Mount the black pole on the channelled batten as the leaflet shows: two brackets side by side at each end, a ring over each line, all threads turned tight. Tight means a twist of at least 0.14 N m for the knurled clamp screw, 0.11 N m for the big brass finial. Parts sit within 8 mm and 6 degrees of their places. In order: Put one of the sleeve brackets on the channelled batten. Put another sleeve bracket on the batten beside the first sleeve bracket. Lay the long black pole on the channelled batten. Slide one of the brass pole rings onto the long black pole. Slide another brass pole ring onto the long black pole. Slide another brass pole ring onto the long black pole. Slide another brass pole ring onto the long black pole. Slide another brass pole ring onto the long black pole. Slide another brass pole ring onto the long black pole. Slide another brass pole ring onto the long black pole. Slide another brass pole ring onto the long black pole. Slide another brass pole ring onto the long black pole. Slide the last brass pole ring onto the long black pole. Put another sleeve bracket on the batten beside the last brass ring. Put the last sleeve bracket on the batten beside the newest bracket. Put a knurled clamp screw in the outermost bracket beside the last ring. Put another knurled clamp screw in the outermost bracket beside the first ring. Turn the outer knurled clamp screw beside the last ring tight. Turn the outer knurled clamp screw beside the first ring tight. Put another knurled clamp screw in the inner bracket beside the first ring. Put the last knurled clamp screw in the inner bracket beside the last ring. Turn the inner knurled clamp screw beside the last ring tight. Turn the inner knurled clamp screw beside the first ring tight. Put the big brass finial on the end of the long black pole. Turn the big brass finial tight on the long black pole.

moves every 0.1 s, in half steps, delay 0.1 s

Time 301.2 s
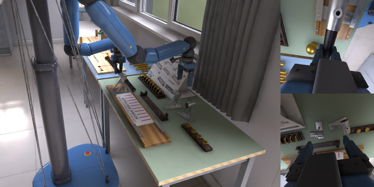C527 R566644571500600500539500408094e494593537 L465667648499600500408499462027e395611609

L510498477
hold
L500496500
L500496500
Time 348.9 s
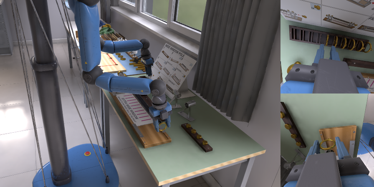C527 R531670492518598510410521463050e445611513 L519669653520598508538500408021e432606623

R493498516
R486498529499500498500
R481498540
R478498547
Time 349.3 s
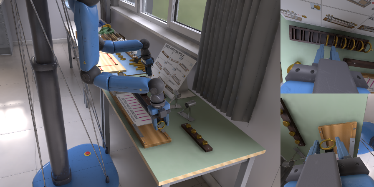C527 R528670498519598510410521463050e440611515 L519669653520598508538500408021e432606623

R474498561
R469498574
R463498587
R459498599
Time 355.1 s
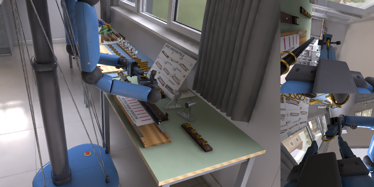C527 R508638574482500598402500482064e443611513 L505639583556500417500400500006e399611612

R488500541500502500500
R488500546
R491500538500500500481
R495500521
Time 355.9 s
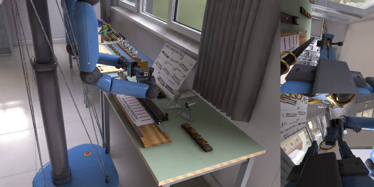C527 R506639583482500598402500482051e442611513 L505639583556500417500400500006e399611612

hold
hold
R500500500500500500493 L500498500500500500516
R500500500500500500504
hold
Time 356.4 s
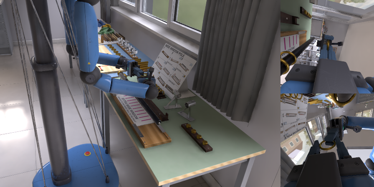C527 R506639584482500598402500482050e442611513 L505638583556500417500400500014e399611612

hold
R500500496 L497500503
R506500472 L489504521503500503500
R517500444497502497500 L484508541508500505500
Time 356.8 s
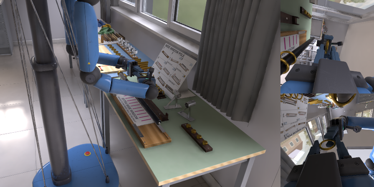C527 R506639581482500598402500482050e442611513 L504639585556501417501400499022e399611612

R536502420489504494500 L493516550520500507500
R550506401483506489500 L512526553535500512500
R560510393475506484500 L527540565550500519500
R563514392465506481500 L535550579561500526500
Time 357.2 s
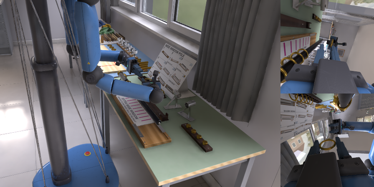C527 R516640561487513598401506486050e447611513 L505645597555527421510404474022e402611612

R565518391458506480500 L539554590569500529500
R563522390453506478500 L539556596572500530500
R560526389448504477500 L536554598574500529500
R559528385444504477500 L534552598573500528500
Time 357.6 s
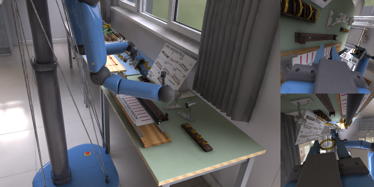C527 R529645537496547588402517486050e456611510 L513657618543574448529434431022e414611618

R555530380439504476500 L533548597571500528500
R553534377435502476500 L531544591567500528500
R545538378431500477500 L527534580558500523500
R534542382431500477500 L521526565548500518500
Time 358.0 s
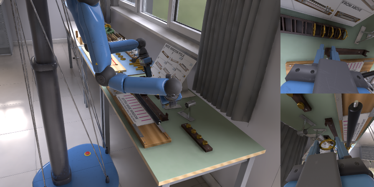C527 R540652511508581558406526477050e462610507 L520666638526596490537480409022e428608621

R514546398437500481500 L515518544535500512500
R491546420443500486500 L508512527523500508500
R465548447453498490500 L503506514510500505500
R447548469466498494500
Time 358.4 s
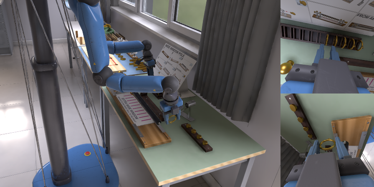C527 R539663494518596521409524466050e454611510 L523669645519598508538500408022e434606621

R447542486478498498500
R458530497485498501500
R477514500494500500500
hold
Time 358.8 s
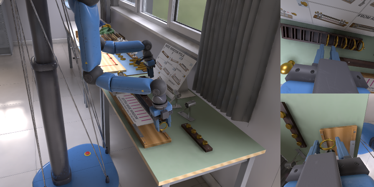C527 R530669492518598510410521462050e445611513 L522669645519598508538500408022e434606621

R500502500500500500500
hold
R499498503
R493498516
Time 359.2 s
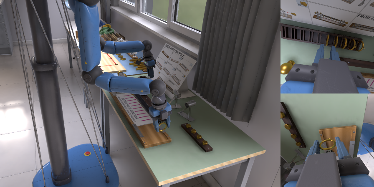C527 R530670492518598510410521462050e444611514 L523669645519598508538500408022e434606621

R486500531
R482498543
R479498551
R473498564
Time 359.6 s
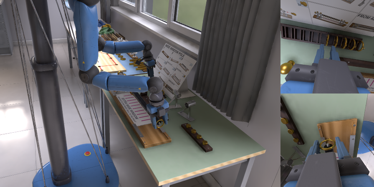C527 R527669501518598509410521462050e439611515 L522669645519598508538500408022e434606621

R466498579503500501500
R459498595
R457498605
R456496607
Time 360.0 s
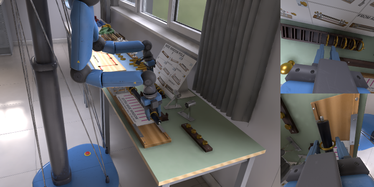C527 R518669521518598510409520463050e428610513 L522669645519598508538500408022e434606621

R454496610
R454498610
R454498610 L500502500
R456498609 L503520501
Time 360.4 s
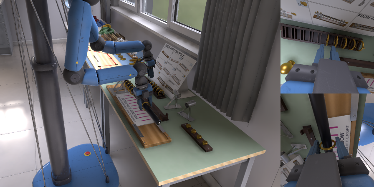C527 R508669544518598510410521463050e425609504 L522669645519598508538500408022e434606621

R456498609 L507538502
R457498605 L508546503
R462496596 L510544505502502499500
R471498575 L508538503
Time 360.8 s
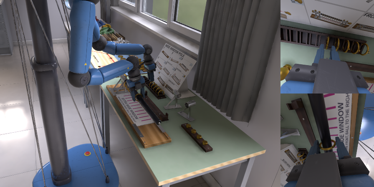C527 R499668566519598510410521463050e434610502 L524678646519598508538500407022e437604622

R479498551 L505530502500500500500
R490498525 L503516501
hold
hold
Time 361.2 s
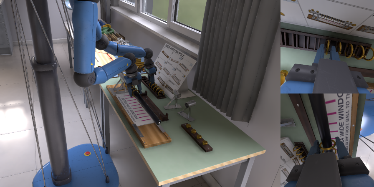C527 R496668573518598510410521463050e437611504 L525682646519598508538500407022e439603622

hold
R500502500
R501504502499500498500 L500500500
R501504502
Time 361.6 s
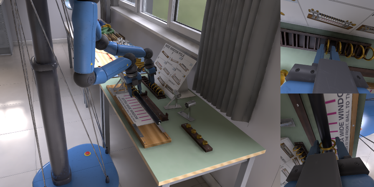C527 R496668573518598510410521463050e437611504 L525682646519598508538500407022e439603622

R500502500500498500514 L500500500500500500478
hold
R500500500500500500500
hold
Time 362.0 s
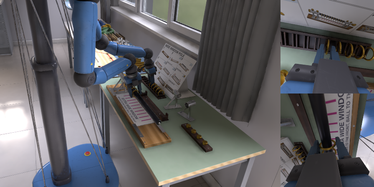C527 R496669573518598510410521462063e437611504 L525682646519598508538500407013e439603622

hold
hold
R500496500 L499496498
R500474500503500501500 L494474496
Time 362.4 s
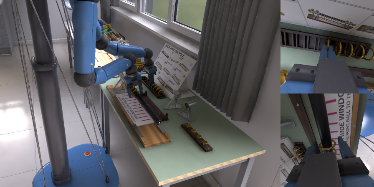C527 R496669573518598510410521462064e437611504 L525682646519598508538500407006e439603622

R502452499505500502500 L486448492497500499500
R504450499516502507500 L478424483487500494500
R504456500530502512500 L470412473477500492500
R509456501547502516500 L467414459469498486500
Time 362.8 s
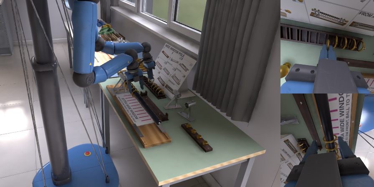C527 R497659574513596523408521466064e434610503 L521667642523597500538491408006e430607621

R513454501560502522500 L469422441459498482500
R516456502570502525500 L470434422446500478500
R519460504572500526500 L472442406437500475500
R519462504573500528500 L475452396432500473500
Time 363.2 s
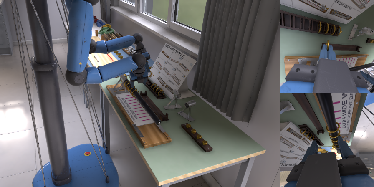C527 R500649574498575566404518476064e427610507 L514652626538586465534452419006e417610618

R520462503573500528500 L479460395432500473500
R520464501571500528500 L480466394432500473500
R519468499567498528500 L480470394432500473500
R519474499557496525500 L481472400432500473500
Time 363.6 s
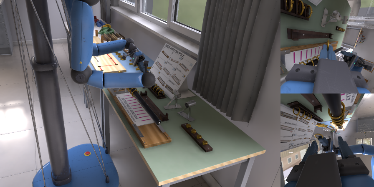C527 R505642574486530594402507483064e435611513 L509644603552550430520414453006e405611614

R516478498547496521500 L481474411437502475500
R510484498533498513500 L483480427448502477500
R506490500521500509500 L485484444459500482500
R504496500510500505500 L489488461470500488500
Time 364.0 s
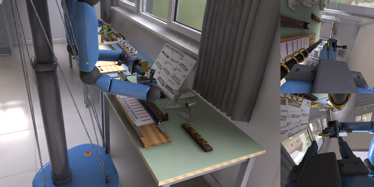C527 R508638574482501598402501482064e442611513 L506640586556510418504401490006e399611612

L493492475480500493500
L497496486
L499500496497500499500
hold
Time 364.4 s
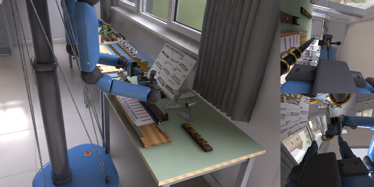C527 R508638574482500598402500482064e443611513 L505639583556500417500400500006e399611612

hold
R493500522 L500498500
R488502541
R488502546501498502500
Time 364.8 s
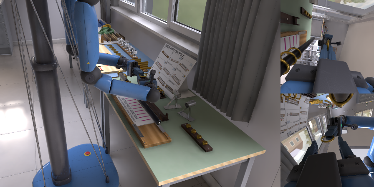C527 R507639578482500598402500482064e442611513 L505639583556500417500400500006e399611612

R492502540501500502481
R496500523
R498500507
hold
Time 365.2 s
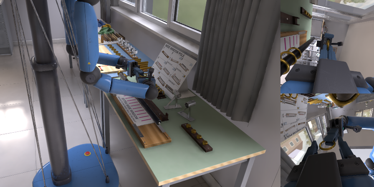C527 R505639584482500598402500482051e442611513 L505639583556500417500400500006e399611612

hold
hold
R498500501500498500493 L500500500500500500516
R498500501500498500504
hold
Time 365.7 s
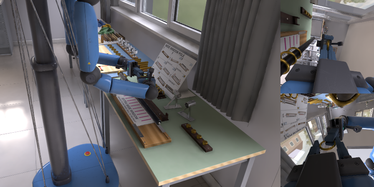C527 R505639584482500598402500482050e442611513 L505639583556500417500400499014e399611612

hold
R502498495 L499500503
R510498470497502499500 L491502521503500501500
R521500445492502497500 L485506538508500503500
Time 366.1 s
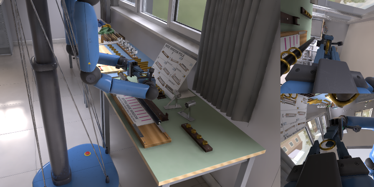C527 R506639581482500598402500482050e442611513 L504639585556501417500400499022e399611612

R545502423483504489500 L494516545520500507500
R566504410475506484500 L513526544533500513500
R576508402467508481500 L531538552548500520500
R576514398460506479500 L540550566561500526500
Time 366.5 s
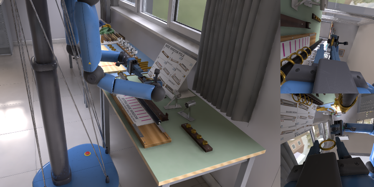C527 R519640562487519597401507486050e449611513 L506645595555526421510404475022e402611612

R574518392455506479500 L543554578569500529500
R569520390453506478500 L544554582572500530500
R564522387450504476500 L543554584574500529500
R560526383446502478500 L539552586573500528500
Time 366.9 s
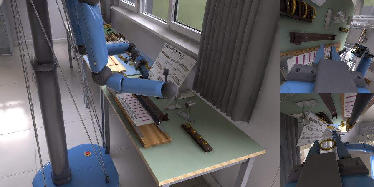C527 R534644539497552585403519485050e458610510 L515657613543573447528434431022e415611617

R556530378443502479500 L539548584571498528500
R551534375440502478500 L535544581568498527500
R540538375438502477500 L531534569558500523500
R527542380436500480500 L523526555548500518500
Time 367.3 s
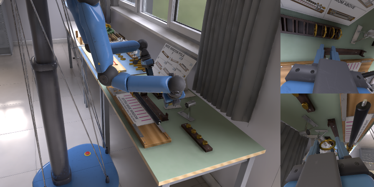C527 R544652512509582556406526476050e464609506 L523666630527596490537480409022e430607619

R502548394440500483500 L516518541535500514500
R478550414446498487500 L510512526523500508500
R452552443456498491500 L502506512510500505500
R436550469466498496500
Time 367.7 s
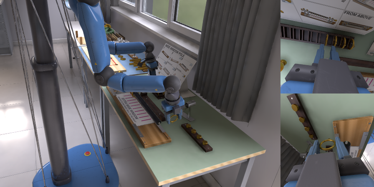C527 R540663494517596521409524465050e456611509 L526669636519598508538500408022e436605619

R439540487478498498500 L498498501
R454528496487500499500
R476514499
R493504498498500501500
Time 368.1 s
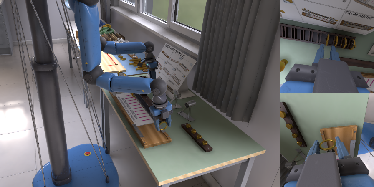C527 R530669492518598510410521463050e445611513 L526669636519598508538500408022e436605619

hold
hold
R492502518 L500500500
R484502536
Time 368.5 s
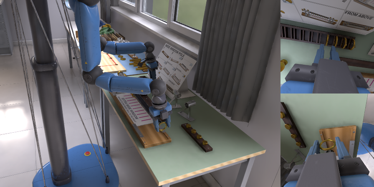C527 R530670493518598510410520462050e444611514 L526669636519598508538500408022e436605619

R481500546
R478498554502502499500
R471498569
R463498587
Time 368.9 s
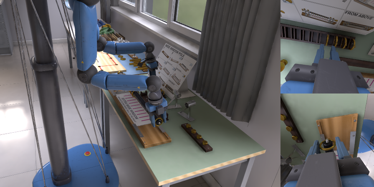C527 R525669506518598510409521463050e436611515 L526669636519598508538500408022e436605619

R458498602
R454498610
R453498612
R452496615 L500502500
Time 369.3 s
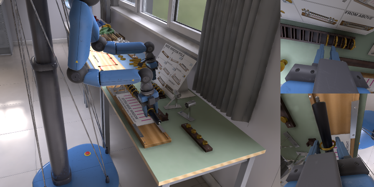C527 R515669529519598509409521463050e425609510 L526669636519598508538500408022e436605619

R452498615 L503520503
R453498612 L508538503
R456498609 L508546503
R460498601 L508544505
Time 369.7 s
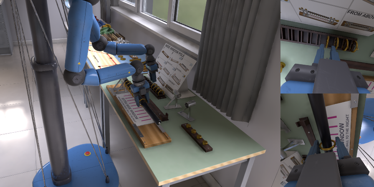C527 R505669553519598509409521463050e428609502 L527676637519598508538500408022e438604619

R469498581 L508538505
R478498554 L507530502
R487498528 L504516500
L500504500
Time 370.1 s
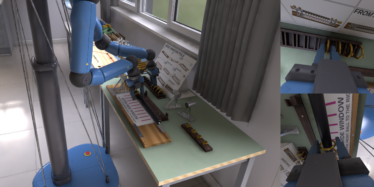C527 R499668565519598510409521463050e433610502 L529682638519598508538500408022e442602620

hold
hold
R502502499500498500500
hold
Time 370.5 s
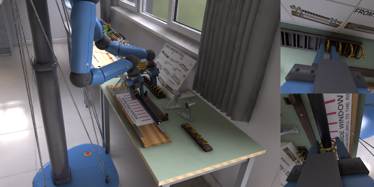C527 R499669565518598510410521463050e433610502 L529682638519598508538500408022e442602620

R500502500500498500500
R500504500500500500514 L500500500502500499478
R500502500500500500500
R500500500
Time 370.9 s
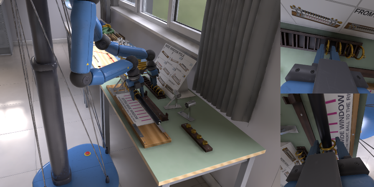C527 R500669565518598510410521462050e433610502 L529682638519598508538500408016e442603620

hold
hold
hold
R500496500 L499496498
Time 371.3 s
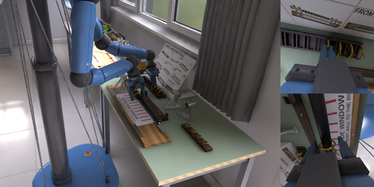C527 R500669565518598510410521462064e433610502 L529682638519598508538500408005e442603620

R500474500503500501500 L494474496497500499500
R500452500507500502500 L487450494495500498500
R501450502517500506500 L478426487487500494500
R500456504528500513500 L469414475477500490500
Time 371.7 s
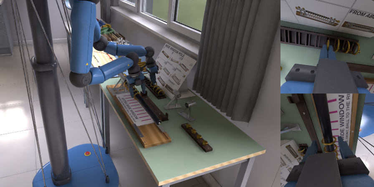C527 R500661566516597517409521464064e432610502 L526672636522598504538495408005e435605619

R502456510546502519500 L466416462466500483500
R506454515559502524500 L468426450456500481500
R511456517567502528500 L468434433446500478500
R514460518571502528500 L469440420439500474500
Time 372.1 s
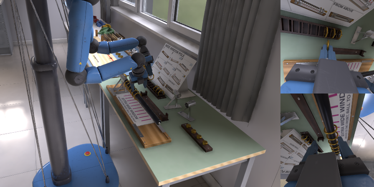C527 R501652568500584555405518473064e427610507 L519656625536590474535462415005e421609618

R515462518573500528500 L472448412433500472500
R517460517573500528500 L473454408432500473500
R517464515571500528500 L473462408432500473500
R518468512567498528500 L473466408432502473500
